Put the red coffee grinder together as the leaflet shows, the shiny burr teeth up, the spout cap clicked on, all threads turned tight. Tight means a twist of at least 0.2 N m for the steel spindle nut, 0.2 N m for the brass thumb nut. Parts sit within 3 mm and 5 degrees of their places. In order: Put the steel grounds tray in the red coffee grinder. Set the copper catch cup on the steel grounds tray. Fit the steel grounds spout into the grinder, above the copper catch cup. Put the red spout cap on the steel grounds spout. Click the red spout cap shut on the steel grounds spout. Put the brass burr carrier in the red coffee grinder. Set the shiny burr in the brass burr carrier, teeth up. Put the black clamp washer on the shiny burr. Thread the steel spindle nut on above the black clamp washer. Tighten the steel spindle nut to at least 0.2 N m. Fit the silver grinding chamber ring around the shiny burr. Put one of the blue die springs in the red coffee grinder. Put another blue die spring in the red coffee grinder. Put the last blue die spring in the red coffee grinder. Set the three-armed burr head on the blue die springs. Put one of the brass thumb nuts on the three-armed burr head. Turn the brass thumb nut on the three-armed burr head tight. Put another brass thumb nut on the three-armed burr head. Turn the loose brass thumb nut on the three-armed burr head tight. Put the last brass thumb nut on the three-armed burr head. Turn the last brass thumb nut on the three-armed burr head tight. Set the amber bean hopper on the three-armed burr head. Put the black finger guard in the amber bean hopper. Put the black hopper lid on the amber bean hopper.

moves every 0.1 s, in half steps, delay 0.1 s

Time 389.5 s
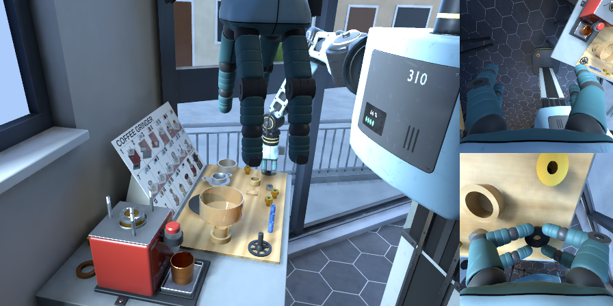C524 R542649531500600500511500599010t519489610i519515609m481514610r481486609e567527505 L508525327500600500482500598112t519566631i519434631m481434631r481566631e561484273

hold
hold
R504498497
hold
hold
R502498500
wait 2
R494466491500504500500
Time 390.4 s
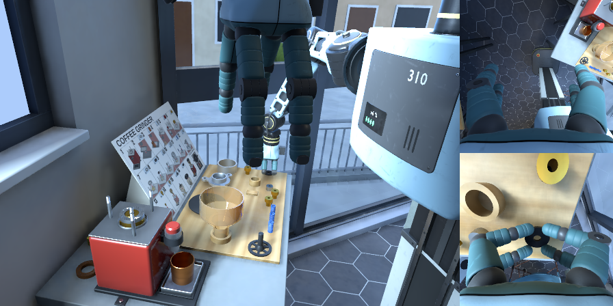C524 R542649531500600500511500599010t519489610i519515609m481514610r481486609e567526505 L508525327500600500482500598112t519566631i519434631m481434631r481566631e561484273

R484434481500506500500
R463408467500510500500
R442402452500512500500
R423410438500516500500
R410422428500516500500
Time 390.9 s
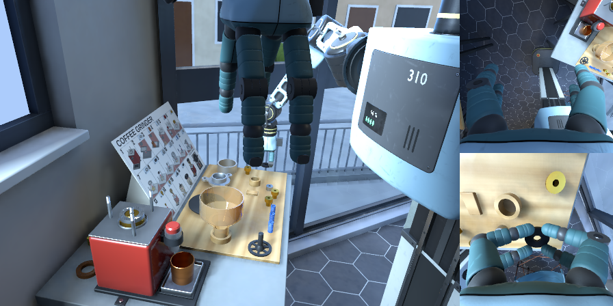C524 R537636527500600500516500599008t519490609i519514609m481515611r481486609e573518504 L508525327500600500482500598112t519566631i519434631m481434631r481566631e561484273

R403436421500516500500
R398446416500516500500
R397452414500518500500
R397458412500518500500
R399460410500516500500
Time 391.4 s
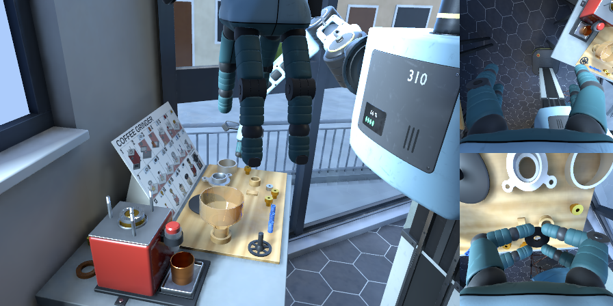C524 R517623510501600500528499596007t519491609i519514609m481515611r481486609e571514504 L508525327500600500482500598112t519566631i519434631m481434631r481566631e561484273

R400462408500516500500
R402464405498516500500
R405464402498516500500
R409464400500516502500t500506496i500491494m500486490
R414464395500516500500
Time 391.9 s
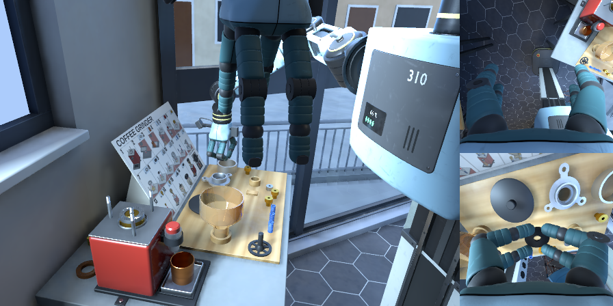C524 R495615491501600500539500592007t519491609i519514609m481515611r481486609e560521504 L508525327500600500482500598112t519566631i519434631m481434631r481566631e561484273

R418464392500518500500
R419464388500516500500
R424464384500516500500e414542468
R428466384500516502500e410540459
R434466381500516502500e411534452
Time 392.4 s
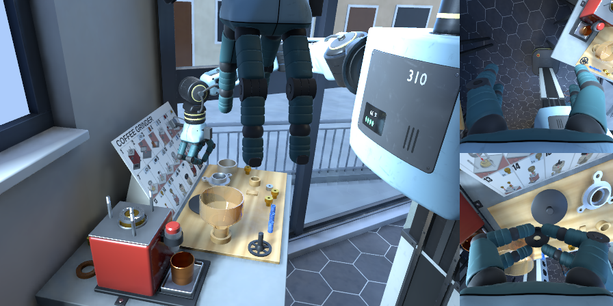C524 R478608468502600500550499586007t519491609i519514609m481515611r481486609e544532500 L508525327500600500482500598112t519566631i519434631m481434631r481566631e561484273

R437468378500516502500
R441466375500516500500
R445468374500516500500
R447470374500516500500
R448472372500514502500t500506497m500486489
